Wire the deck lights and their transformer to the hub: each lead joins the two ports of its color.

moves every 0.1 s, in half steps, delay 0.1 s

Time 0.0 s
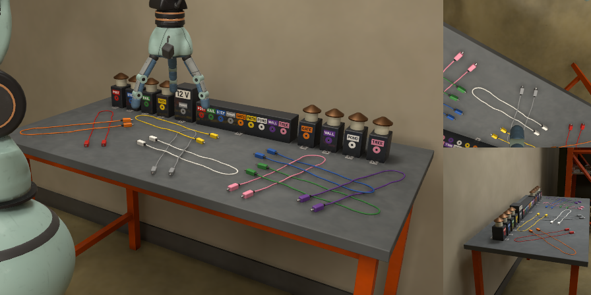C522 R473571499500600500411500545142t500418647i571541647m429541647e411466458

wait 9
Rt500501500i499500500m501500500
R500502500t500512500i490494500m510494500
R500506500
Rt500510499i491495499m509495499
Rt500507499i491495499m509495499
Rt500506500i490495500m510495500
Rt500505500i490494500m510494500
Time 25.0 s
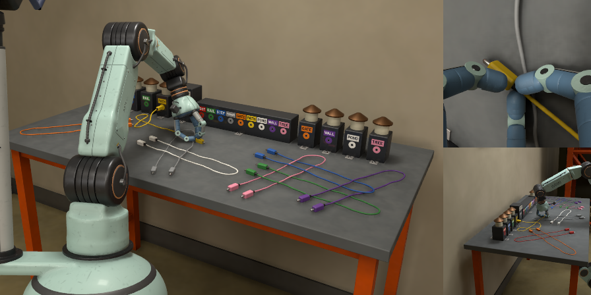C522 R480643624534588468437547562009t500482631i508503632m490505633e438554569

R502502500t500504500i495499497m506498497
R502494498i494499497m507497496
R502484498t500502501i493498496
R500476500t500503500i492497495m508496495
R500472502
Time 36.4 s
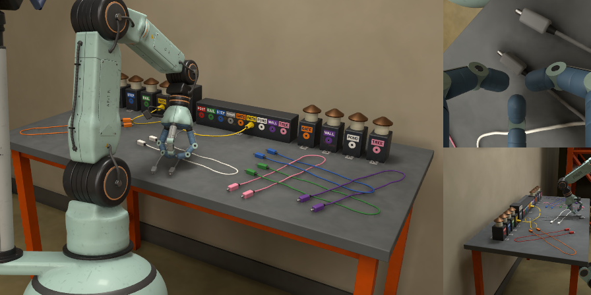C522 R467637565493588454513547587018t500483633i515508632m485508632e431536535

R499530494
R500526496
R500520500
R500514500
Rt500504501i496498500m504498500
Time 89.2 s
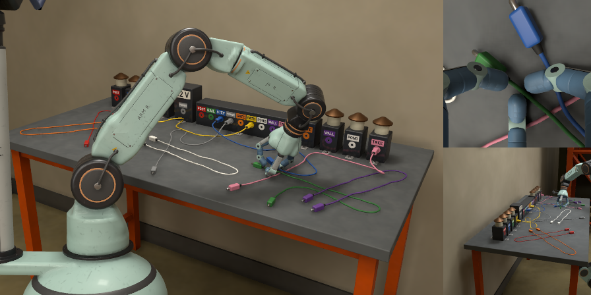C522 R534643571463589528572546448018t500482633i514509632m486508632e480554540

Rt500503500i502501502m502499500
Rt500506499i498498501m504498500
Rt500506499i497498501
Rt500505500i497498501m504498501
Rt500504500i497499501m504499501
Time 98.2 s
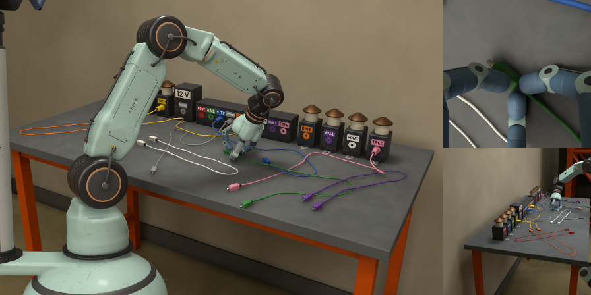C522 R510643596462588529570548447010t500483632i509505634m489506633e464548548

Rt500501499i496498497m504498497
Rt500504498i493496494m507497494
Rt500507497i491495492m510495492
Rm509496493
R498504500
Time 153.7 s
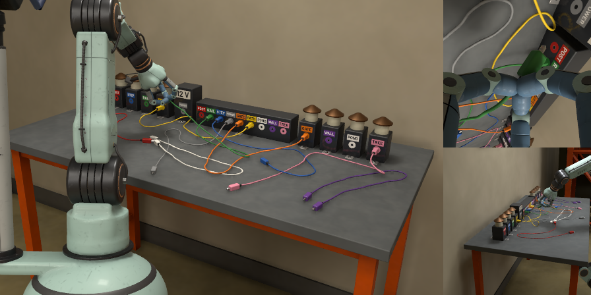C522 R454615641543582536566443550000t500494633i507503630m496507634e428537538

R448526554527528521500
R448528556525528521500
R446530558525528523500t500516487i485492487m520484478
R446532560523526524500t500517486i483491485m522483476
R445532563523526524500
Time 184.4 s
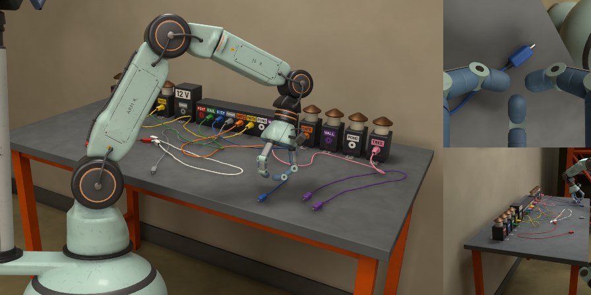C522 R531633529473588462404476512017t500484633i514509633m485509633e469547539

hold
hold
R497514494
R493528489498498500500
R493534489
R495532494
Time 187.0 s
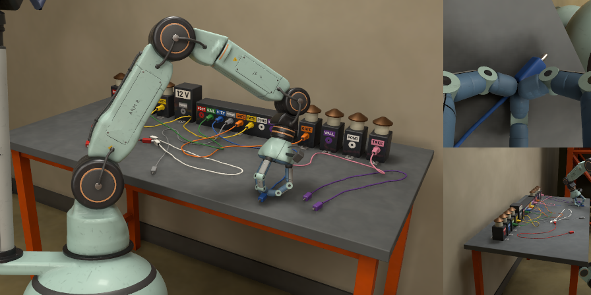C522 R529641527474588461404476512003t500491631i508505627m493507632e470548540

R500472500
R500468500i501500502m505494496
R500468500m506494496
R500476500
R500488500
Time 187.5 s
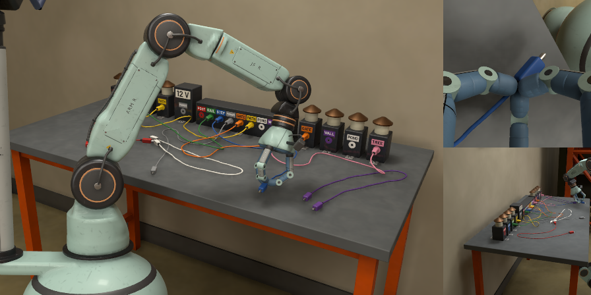C522 R529634527474588461404476512003t500491632i509505629m494507633e467546539

Rt500505497i499500500
hold
hold
R487488512499502494500t500508495i495498497m510491491
R472474523497504488500t500512492i491495494m514489487
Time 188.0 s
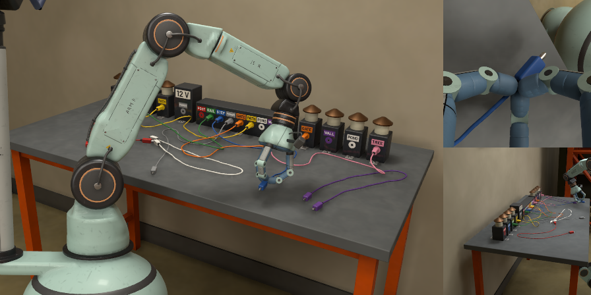C522 R528633528475588461403478512002t500492632i508505628m494507633e466545539

R457464533496506482500m515488486
R450460540496510480500
R443458549495512476500t500511492i491496494
R438460555497512472500m514487486
R438464559499514470500
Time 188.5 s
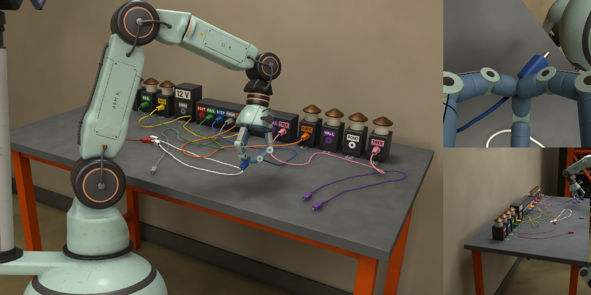C522 R515622539491591459402500521000t500493632i507504628m495508633e444538537

R438468561501514470500t500513491i489494492m516486484
R438472561505514469500t500515489i487493490m518485481
R440476561509516471500t500516487i486492487m520484478
R444480561511518473500t500516487i485492487
R444484561513518472500m520483478
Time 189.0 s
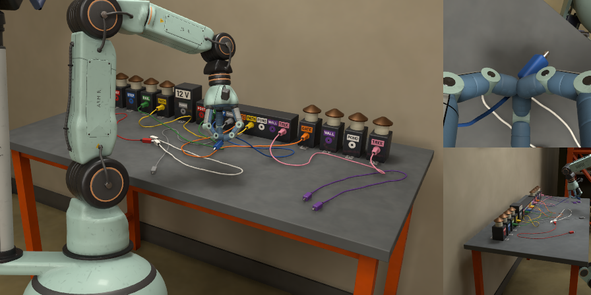C522 R499615555512592463410526535000t500494632i507503629m496508633e426534529

R446486560515518476500t500516487
R448488558518518478500
R450492560520520480500m520483478
R450494560522520481500
R452494558522522483500
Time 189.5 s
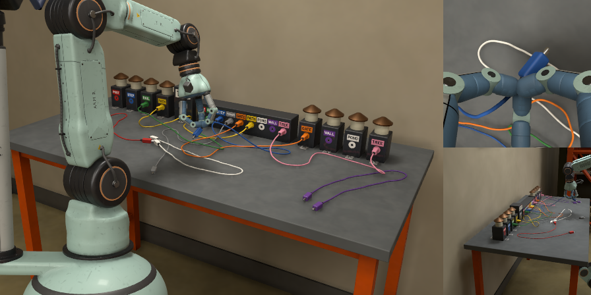C522 R485613572526593475425536555000t500494632i507503629m496508633e420533520

R454496555524524485500t500517486
R454498557525524487500
R454498557525526489500
R456500557525528491500t500515488i486493488m519484480
R458500555525528493500t500516487i485492487m519483478
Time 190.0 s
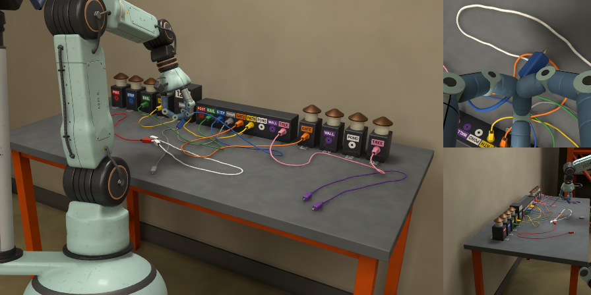C522 R473612587534593488445530578000t500494633i507504629m496508634e423532516

R458502555526528495500t500517486i484492486m520483477
R456502555526530497500t500515488i486492488m519484480
R458504555526532499500t500517486i484491486m520483477
R460504555528532499500t500516488i486492488m519483480
R460504553526532499500t500516487i485492487m520483478
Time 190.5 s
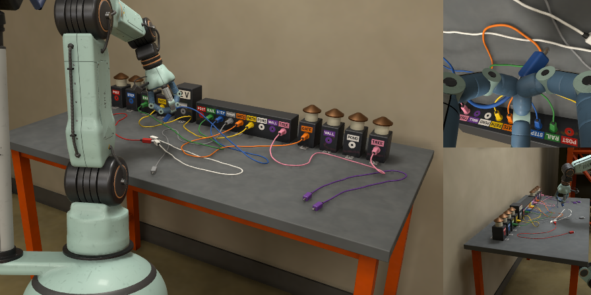C522 R461612602536593501471510595000t500494633i507504630m496508634e426532520

R460504553526534501500t500517485i484491485m521482476
R460506553527534503500t500514489i487493490m517484482
R462508553525534503500i487493489m517484481
R460506555525534505500i488494490m517485482
R462508555525534505500t500515488i487493489m518484481
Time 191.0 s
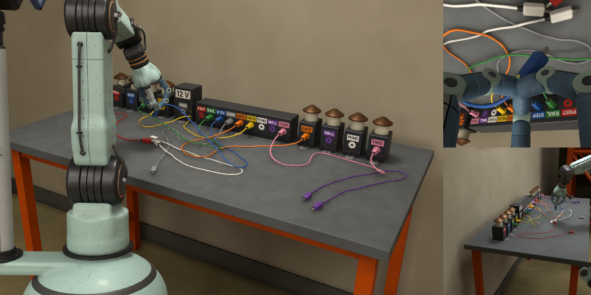C522 R451614617535593511503487599000t500494633i507503630m496508634e428534527

R462508555527536507500t500513490i489494491m516485484
R462508553525536507500t500515488i487493489m518484481
R460510555525536509500t500514489i487494490m517485482
R460512557525536509500t500516488i486493488m519484480
R460512557525538511500t500517486i484492486m520483477
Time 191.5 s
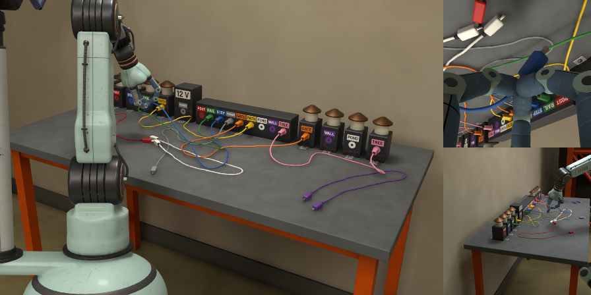C522 R440616632534592520537467587000t500494634i507503630m496508634e427536537

R460512555525538511500t500518485i483491484m521482475
R462512557525536511500
R460512559524536513500
R460514559524536513500
R458516559524536513500
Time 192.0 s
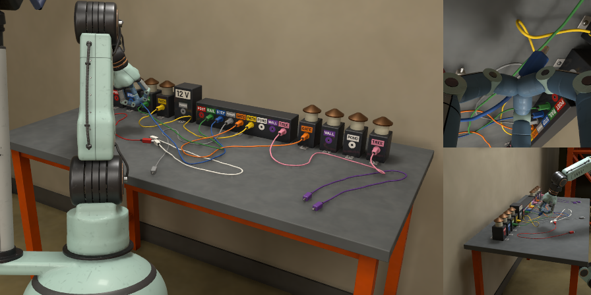C522 R429619648532590528568457560000t500495633i507504630m496508634e425541549

R459518561524536515500
R461518561524536515500
R461520563524536517500t500516487i484492487m520483478
R459522567524534517500t500518485i483491484m521482475
R457524569524532517500
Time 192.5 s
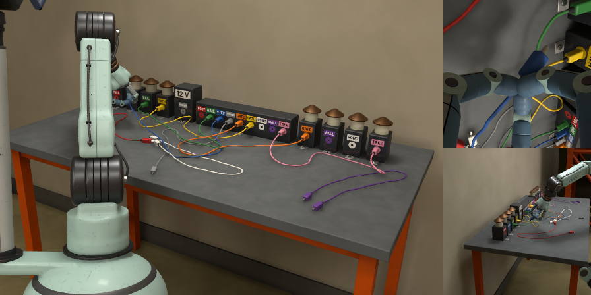C522 R418624665530588537588460524000t500495634i507504630m496508635e420549562

R457526569524532517500
R460528571524532517500
R464530572522530518500m521481475
R472530570520526516500
R479528561518520514500
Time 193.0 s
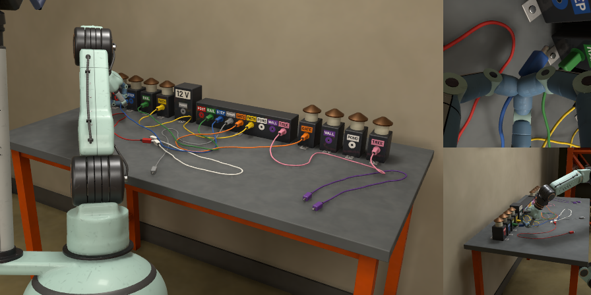C522 R407632685528585545596474490000t500495634i507504630m496509635e414562576

R490522551513514509500
R498516538511508505500t500516486i484491486m520482477
R502508522506504503500t500513490i488493491m516484483
hold
Rt500513489i488494490
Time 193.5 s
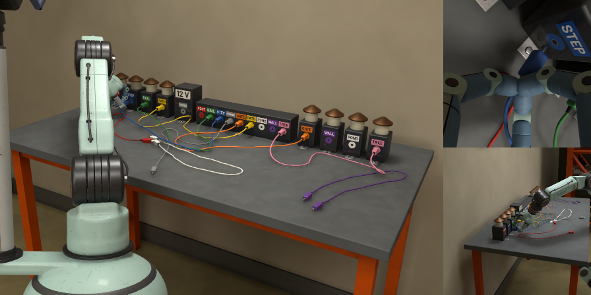C522 R406635694527583549596480481000t500495634i508503631m496508635e412569581

Rt500514489
hold
hold
hold
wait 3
R498500502500506500500i487494490
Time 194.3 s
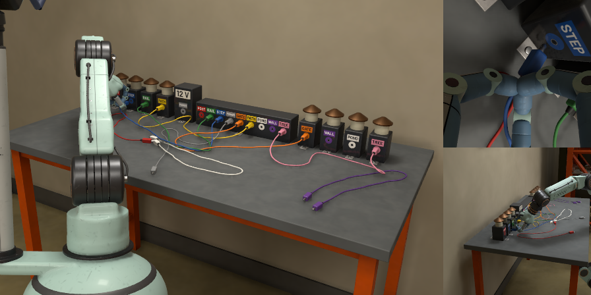C522 R406635694527583549596480481000t500495634i508503631m497508635e412569581

R498500504500514500500
R498500504500516498500
R498498504500516498500
R496498504500516500500
R496498504500514500500
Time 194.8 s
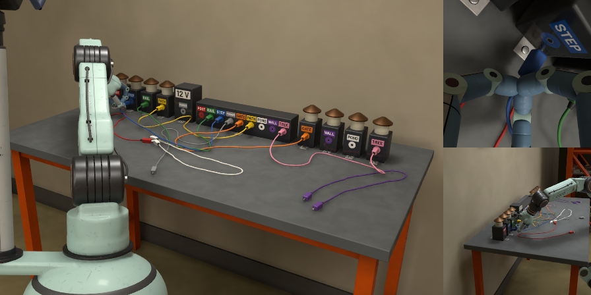C522 R406635695534583545592479468000t500495634i508503631m497508635e410574585

R501500506500508500500
R505500509500504500500
R507500511
R507500509
R507500511t500514488i486493489m517484481
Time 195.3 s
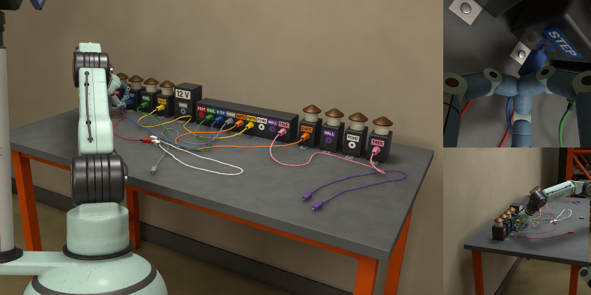C522 R406635696536583543591479464000t500495634i508503631m497508635e409578587

R510502515t500516487i485492487m519483479
R510502515t500517486i483491485m521482476
R512500515t500518485i482491484m521481475
R514500519
R514502519
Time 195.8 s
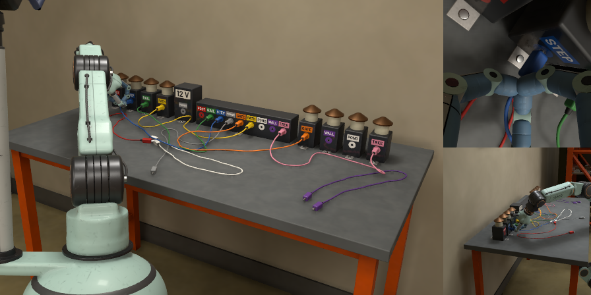C522 R407635698536583543591479464000t500495633i507504630m496509635e409581589

R512502515
R510502513
R507502507
R504502502
R502502500
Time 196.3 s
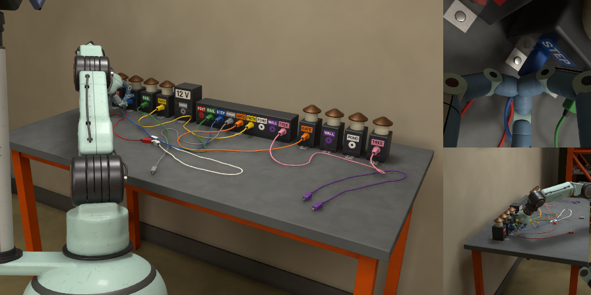C522 R408635698536583543591479464000t500495633i508503630m497508635e409580588

R502502498
hold
hold
R500502500
hold
Rm521482475
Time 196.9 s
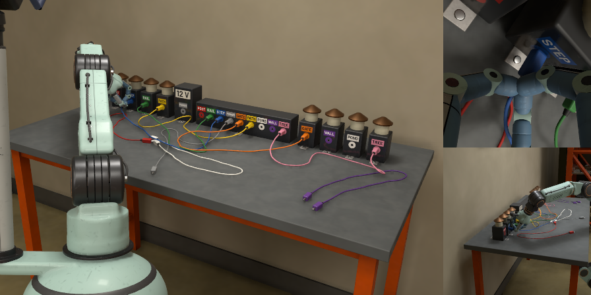C522 R408635698536583543591479464000t500495633i508503631m497508635e409580588

R500498500t500511489i487494489m515485481
Rt500499496i498500497m501493492
R498496498t500490499i506504501m490499497
R498498498t500489500i506506503m488501498
Rt500491501m488503501
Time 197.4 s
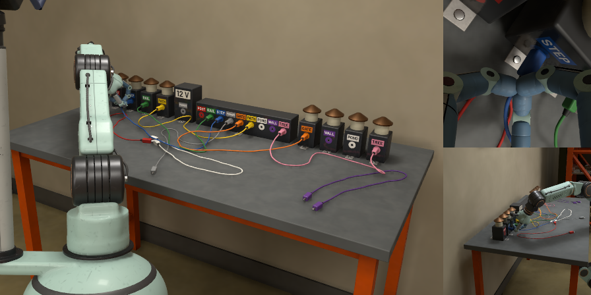C522 R407634698536583543591479464005t500489632i510505630m493507631e409579588

Rt500496501i503502502m491502501
Rm494501501
R498492496t500501500
R492478483498496500500
R486466467494490499500m501500501
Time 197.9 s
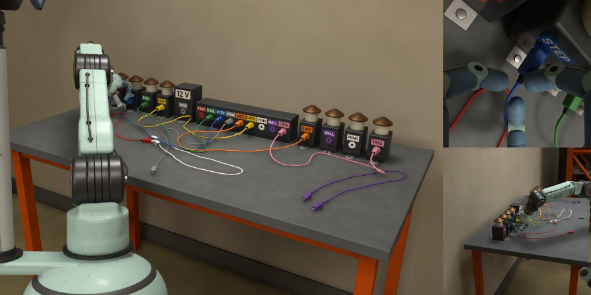C522 R407633697536583543591479465019t500483633i514508633m482509632e409577586

R484466451485482496500m503499500
R485474441475474493500m504499500
R486482433469466491500
R488488431465460492500
R488492433463458492500
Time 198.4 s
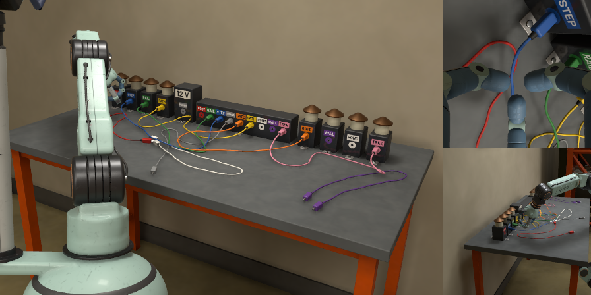C522 R403626682531588535595469492017t500484633i514508633m485508633e411565577

R489496437463458494500
R489498441463456496500
R492498443466454498500
R492500445466454502500
R492500445464454504500
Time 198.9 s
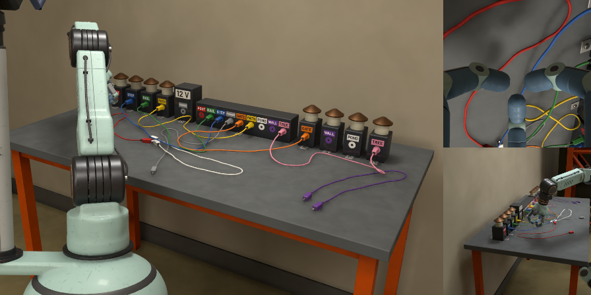C522 R400626664525595517586470541017t500484633i514508633m485508633e413559572

R492500445464454504500
R494502446466454506500
R494504444469452508500
R492504445469452510500
R492502445469454514500
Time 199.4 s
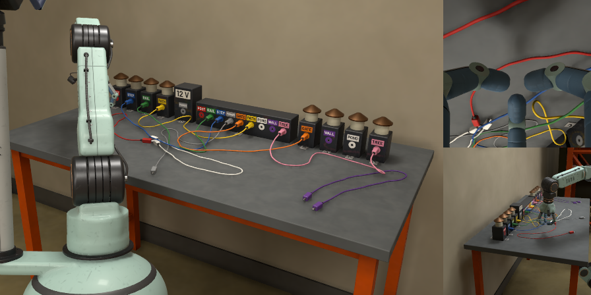C522 R398626649517598497559492580017t500484633i514508633m485508633e414556569

R492504445468454516500
R494506442468454516500
R491508441468454518500
R491508437468454520500
R493510438470458519500
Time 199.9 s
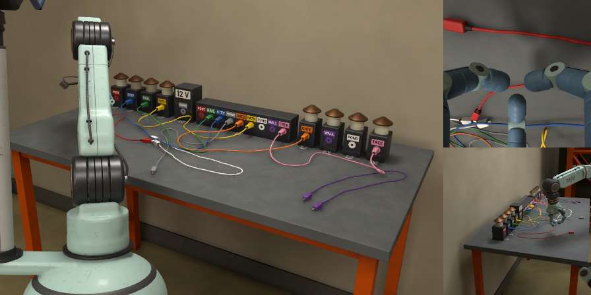C522 R396628632509596474518524595017t500484633i514508633m485508633e416554567

R494512442472464519500
R492514451476474515500
R494520460479482508500
R495520472485488506500
R499512488
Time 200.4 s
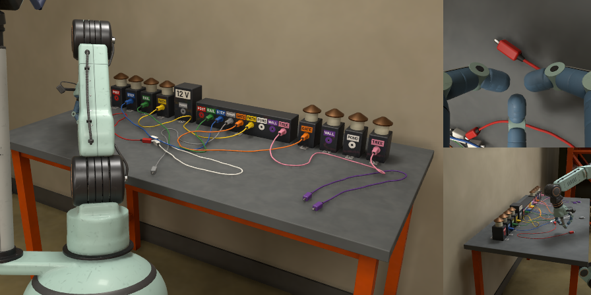C522 R394632618507589455489545588017t500484633i514508633m485508633e416554568

hold
hold
hold
R499514494
R498528486500500498500
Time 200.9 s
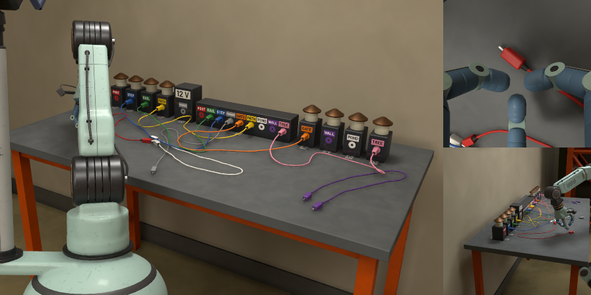C522 R394634617506588454487547587017t500484633i514508633m485508633e416554568

R496532486
R499532490
R499530494
R500528496
R500522498
